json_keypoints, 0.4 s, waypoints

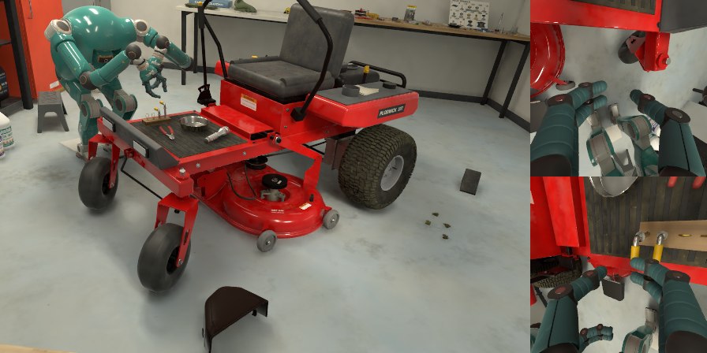R 658 26 595, 19 50 -85, -3 -86 -51, 32, tips 0 -25 146, 12 24 146, -12 24 146. L 490 61 591, 5 -44 -90, -19 -89 42, 32, tips 0 25 145, 12 -24 146, -12 -24 146. Base. Camera 2377 -1113 1189, -58 68 -45, 73 68 10
{"right": {"points": [636.1, -33.7, 697.0, 659.2, 48.1, 608.4, 657.4, 3.5, 582.0], "thumb": [0.0, -25.0, 145.6], "index": [11.5, 24.0, 146.3], "middle": [-11.5, 24.0, 146.3]}, "left": {"points": [483.2, 113.8, 698.6, 484.7, 38.5, 601.6, 494.3, 84.4, 579.9], "thumb": [0.0, 24.8, 145.2], "index": [11.5, -24.0, 146.5], "middle": [-11.5, -23.9, 146.5]}, "base": [0.0, 0.0, 0.000]}

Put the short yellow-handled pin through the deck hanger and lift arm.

{"right": {"points": [645.5, -28.8, 696.5, 665.4, 52.5, 606.8, 662.8, 7.6, 580.6], "thumb": [0.0, -25.3, 145.7], "index": [11.5, 23.6, 147.1], "middle": [-11.5, 23.6, 147.1]}, "left": {"points": [485.2, 109.6, 702.5, 484.7, 33.7, 606.0, 493.4, 79.6, 583.7], "thumb": [0.0, 25.1, 146.0], "index": [11.5, -24.2, 145.8], "middle": [-11.5, -24.2, 145.8]}}
